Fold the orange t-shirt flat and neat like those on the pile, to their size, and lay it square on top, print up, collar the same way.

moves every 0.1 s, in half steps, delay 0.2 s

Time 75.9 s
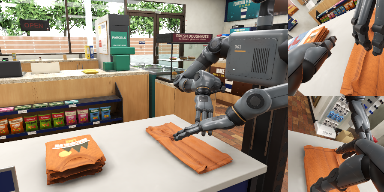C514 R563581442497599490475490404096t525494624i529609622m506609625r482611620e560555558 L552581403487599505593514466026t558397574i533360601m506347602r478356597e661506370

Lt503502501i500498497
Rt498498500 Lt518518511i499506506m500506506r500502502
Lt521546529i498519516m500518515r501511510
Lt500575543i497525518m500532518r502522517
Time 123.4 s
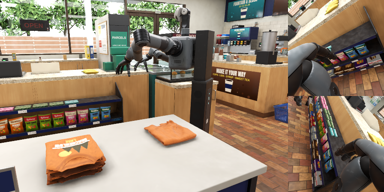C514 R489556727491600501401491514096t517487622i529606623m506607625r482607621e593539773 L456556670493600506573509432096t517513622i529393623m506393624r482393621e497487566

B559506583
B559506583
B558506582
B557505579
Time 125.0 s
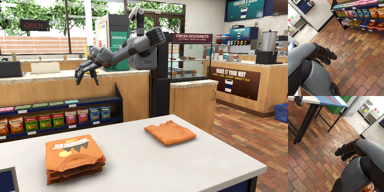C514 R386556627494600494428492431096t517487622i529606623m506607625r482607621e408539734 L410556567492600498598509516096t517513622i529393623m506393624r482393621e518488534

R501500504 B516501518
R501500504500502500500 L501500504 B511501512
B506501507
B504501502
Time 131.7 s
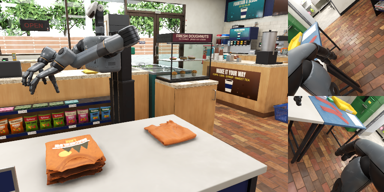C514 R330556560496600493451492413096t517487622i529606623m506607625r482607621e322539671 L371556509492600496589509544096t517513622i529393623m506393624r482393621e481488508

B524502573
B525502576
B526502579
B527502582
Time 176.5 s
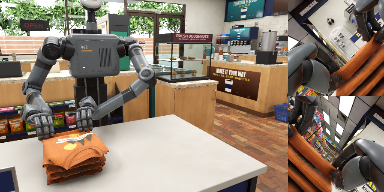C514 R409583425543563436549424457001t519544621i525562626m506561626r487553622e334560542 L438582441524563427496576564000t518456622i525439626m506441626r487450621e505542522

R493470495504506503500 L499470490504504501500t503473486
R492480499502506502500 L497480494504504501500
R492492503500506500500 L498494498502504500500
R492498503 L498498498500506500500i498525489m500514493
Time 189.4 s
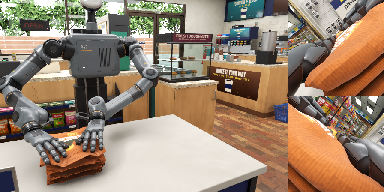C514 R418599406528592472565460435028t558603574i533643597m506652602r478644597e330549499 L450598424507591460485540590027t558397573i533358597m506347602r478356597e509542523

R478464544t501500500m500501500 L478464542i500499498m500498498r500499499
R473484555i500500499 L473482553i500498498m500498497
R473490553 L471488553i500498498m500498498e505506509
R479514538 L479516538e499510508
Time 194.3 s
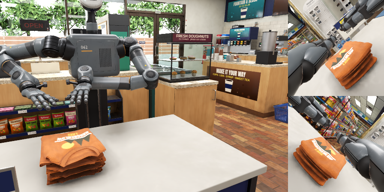C514 R395569448528592473565461435026t557603574i533643597m506648607r478645597e304511537 L428568466507592461485539591028t558397574i533357597m506347602r478356597e509544526

hold
hold
Rm500499500
Re497484490
Rm500503496e496474481
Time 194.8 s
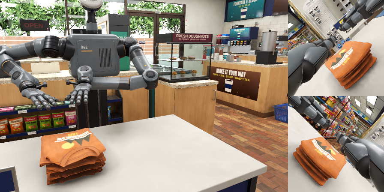C514 R395569448528592473565461435027t557603574i533643597m506650605r478645597e304511537 L427568466507592461485539591028t558397574i533357597m506347602r478356597e509545526

L500500500
Re498482488
Re498480486
Re498480486
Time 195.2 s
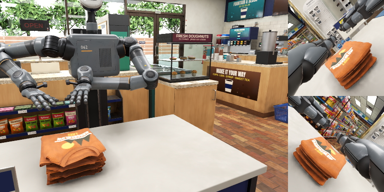C514 R395569448528592472565461435026t557603574i533643597m506649606r478645597e304508534 L427568466507592462485539591028t558397574i533357597m506347602r478356597e509545526

hold
Re500486488
hold
Re500484486
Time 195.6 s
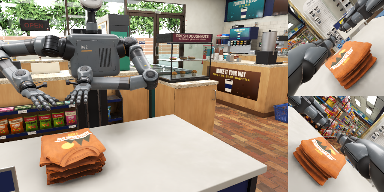C514 R395569448528592472565461435026t557603574i533643597m506649606r478645597e303503531 L427568466507592461485539591028t558397574i533357597m506347602r478356597e509545526

hold
hold
Re499492492
hold
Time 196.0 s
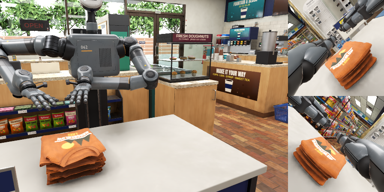C514 R395569448528592472565461435026t557603574i533643597m506649606r478645597e303501529 L427568466507592461485539591028t558397574i533357597m506347602r478356597e509544526

hold
Re501492492 L500500500e500502500
Le500500498
hold
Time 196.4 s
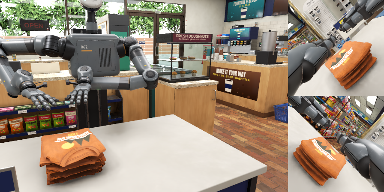C514 R395569448528592472565461435026t557603574i533643597m506649606r478645597e303500528 L427568466507592461485539591028t558397574i533357597m506347602r478356597e509544526

hold
hold
Re500506502
Re500524514
Re500552530 Le498500500
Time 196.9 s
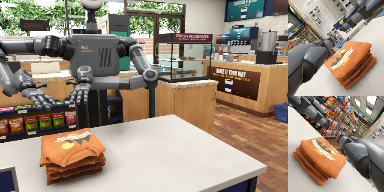C514 R395569448528592472565461435026t557603574i533643597m506649606r478645597e304499527 L427568466506592461485539591028t558397574i533357597m506347602r478356597e509544525

Re503588553
Re512606560
R496498497502502502500e517582543 L507496505
R502486500504500503500e510540517 L525488509502498500500
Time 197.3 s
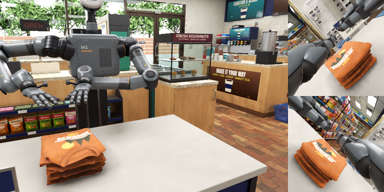C514 R396569448529592472566460436026t557603574i533643597m506650606r478645597e304508533 L427568466506592462485539591028t558397574i533357597m506347602r478356597e509544525

R504478499503502504500e505520505 L542480516506496503500
R506472497503504504500e506520501 L556474520508494503500
R504466497505506505500e510530499 L563470525508492501500
R503462496507506505500e511534495 L569466527508490501500
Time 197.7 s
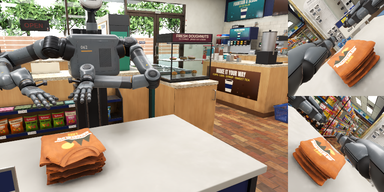C514 R395567448526593474565463434026t557603574i533643597m506650606r478645597e306520538 L432566468506593463484537591028t558397574i533357597m506347602r478356597e513544528

R504460497507504507500e513544490 L575462528508490501500
R505460495507504507500e530574488 L577462528508492501500
R505464495505506507500e546598486 L573466526508492501500
R504470497503504504500e550590484 L556472521508494501500e509532554
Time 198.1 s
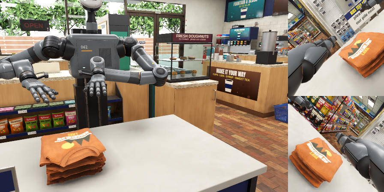C514 R396558447521595478564469429026t557603574i533643597m506650606r478645597e311532537 L449558475507595470476531592028t558397574i533357597m506347602r478356597e526540538

R504476499503502504500e545570480 L542476518506494501500e452602576
R500478498503504504500e544558476 L538478515504494501500e403634592
R500476498505504505500e553560469 L546478516504494501500e358634596
R502472498505504505500e562562458 L556474520506492499500e317612589
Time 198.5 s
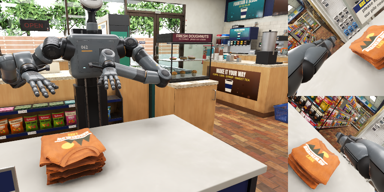C514 R397553446518596480563473427026t557603574i533643597m506650606r478645597e319546534 L460552479506596474473526592028t558397574i533357597m506347602r478356597e525550548

R504472497505504505500e561554454 L558476522506492499500e314574562
R503476496503504504500e552540456 L550480519506492499500e340536533
R502486498e532522472 L531488510e401512513
R502494500 Le461502503
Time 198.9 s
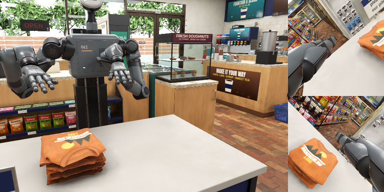C514 R398547446514597483561478424026t557603574i533643597m506650606r478645597e331558526 L471547484506598479468522592028t558397574i533358597m506347602r478356597e491573566

hold
L500500500
R500500500m500504495
Rt508495502i500497503m500503496
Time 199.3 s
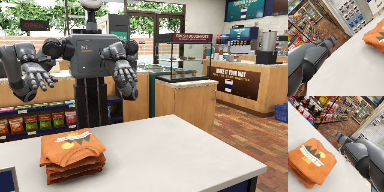C514 R398545446513598483561479423026t557603574i533643597m506650606r478645597e335561523 L475545485507598480466521592028t558397574i533358597m506347602r478356597e478574568

Rt521477514i498488513m500497503r500496504
Rt519448532i497476520m500477515r502485513
Rt493422544i496469522m500467517r502480516
Rt450410536m500467512r503475516
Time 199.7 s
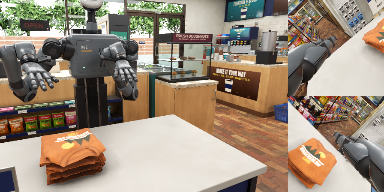C514 R398545446513598483561479423030t566597577i533639601m506649607r478644598e335561523 L475545485507598480466521592028t558397574i533358597m506347602r478356597e478574568

Rt445432518i499488506r502482510
Rm500490501r502484507
Rt484484497r501490504
Rt491494498m500497500
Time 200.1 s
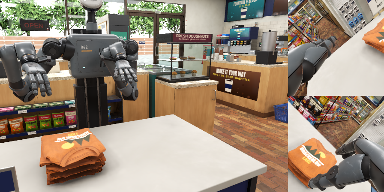C514 R398545446513598483561479423096t530497625i529607623m506611624r481615618e335561523 L475545485507598480466521592028t558397574i533358597m506347602r478356597e478574568

hold
hold
Lt506504502i500503503m500501501
Lt521526516i499511512m500510509r500504504
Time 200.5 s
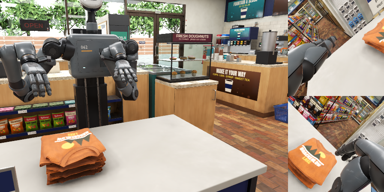C514 R398545446513598483561479423096t519488622i529607623m506607624r482607621e335561523 L475545485507598480466521592028t558397574i533358597m506347602r478356597e478574568

Lt518555534i497525521m500521516r502514513
Lt490581545i497528521m500535519r503524518
Lt444591534i498520513m500533514r503525517
Lt445561517i498514507m500521507r502518510
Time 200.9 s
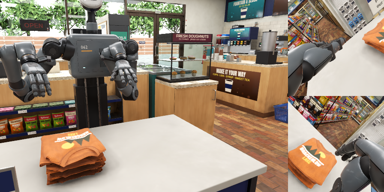C514 R398545446513598483561479423096t518487622i529607623m506607624r482607621e335561523 L475545485507598480466521592040t577420589i532368608m506358611r479361602e478574568

Lt460534501m500511502r501514506
Lt485515496r501509503
Lt493508498
hold
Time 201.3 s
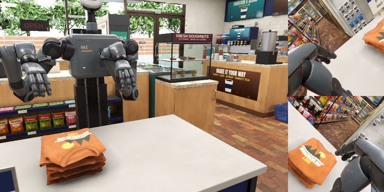C514 R398545446513598483561479423096t518487622i529607623m506607624r482607621e335561523 L475545485507598480466521592096t524505624i529392623m506390625r481388619e478574568

hold
Lt499500500
hold
hold
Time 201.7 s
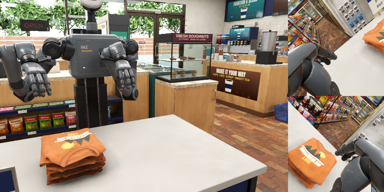C514 R398545446513598483561479423096t518487622i529607623m506607624r482607621e335561523 L475545485507598480466521592096t517513622i529393623m506393624r482393621e478574568

hold
hold
hold
hold
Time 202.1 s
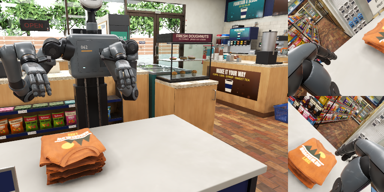C514 R398545446513598483561479423096t518487622i529607623m506607624r482607621e335561523 L475545485507598480466521592096t517513622i529393623m506393624r482393621e478574568

hold
hold
hold
hold
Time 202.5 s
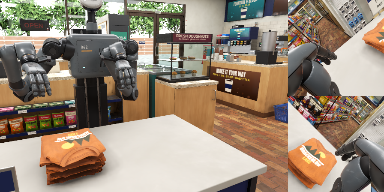C514 R398545446513598483561479423096t518487622i529607623m506607624r482607621e335561523 L475545485507598480466521592096t517513622i529393623m506393624r482393621e478574568

done
